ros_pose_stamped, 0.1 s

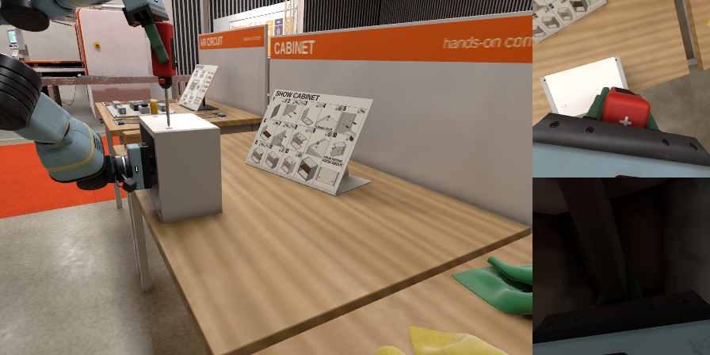R 601 -21 871, 100 -2 -1, -1 0 -100, 16. L 573 -116 1139, 29 -17 -94, -51 -86 0, 42. Base. Camera 387 -910 1139, 45 83 -33, 88 -48 1
right_pose: {position: {x: 0.6005, y: -0.0215, z: 0.8708}, orientation: {x: -0.498, y: 0.508, z: -0.502, w: 0.493}}
right_gripper: {position: 0.0158}
left_pose: {position: {x: 0.5734, y: -0.1160, z: 1.1394}, orientation: {x: 0.951, y: -0.258, z: 0.164, w: 0.046}}
left_gripper: {position: 0.0419}
base: {forward: 0.0000, left: 0.0000, turn_left: 0.000}

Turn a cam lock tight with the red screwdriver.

right_pose: {position: {x: 0.5989, y: -0.0209, z: 0.8715}, orientation: {x: -0.496, y: 0.509, z: -0.500, w: 0.494}}
right_gripper: {position: 0.0002}
left_pose: {position: {x: 0.5723, y: -0.1155, z: 1.1388}, orientation: {x: 0.951, y: -0.256, z: 0.166, w: 0.046}}
left_gripper: {position: 0.0319}
base: {forward: 0.0000, left: 0.0002, turn_left: 0.000}
